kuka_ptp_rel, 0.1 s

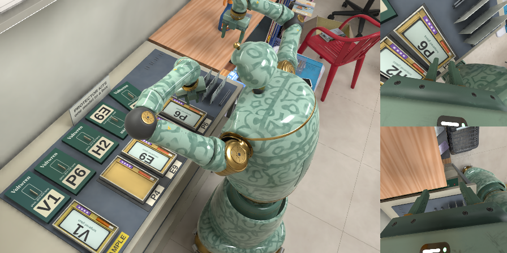R joints 154 81 -107 118 -127 144 -108, 421 -397 973, 0 0 -100, -100 -2 0, 75. L joints 140 31 -95 126 143 -79 66, 385 28 947, -6 -29 -96, -73 -64 24, 25. Torso joints 144. Base. Camera 37 846 1898, 24 -58 -78, -86 -50 11

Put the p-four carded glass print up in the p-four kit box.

R: PTP_REL {A1 0.00, A2 -0.04, A3 0.02, A4 0.02, A5 0.02, A6 0.00, A7 0.06}
L: PTP_REL {A1 0.04, A2 -3.53, A3 0.96, A4 -2.65, A5 1.13, A6 -1.89, A7 -2.30}
